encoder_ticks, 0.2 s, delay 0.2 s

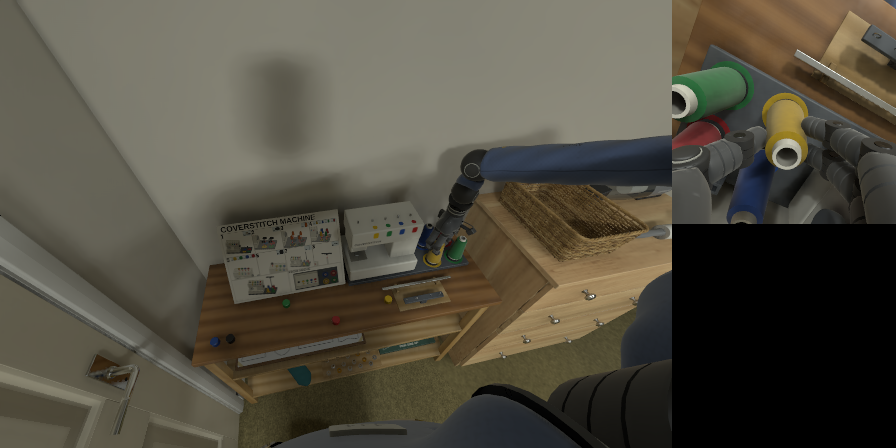R joints 96 67 -122 101 -63 -3 9, 661 -552 117, 1 1 -100, -40 91 0, 32, tips 0 -28 176, 15 26 178, -15 28 178. Torso joints 817. Base. Camera 135 -27 875, 69 -15 -71, -22 -98 0
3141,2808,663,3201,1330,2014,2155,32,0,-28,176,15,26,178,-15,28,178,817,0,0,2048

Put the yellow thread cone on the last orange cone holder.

3140,2807,663,3200,1331,2014,2155,43,0,-34,177,15,32,178,-15,33,178,817,0,0,2048
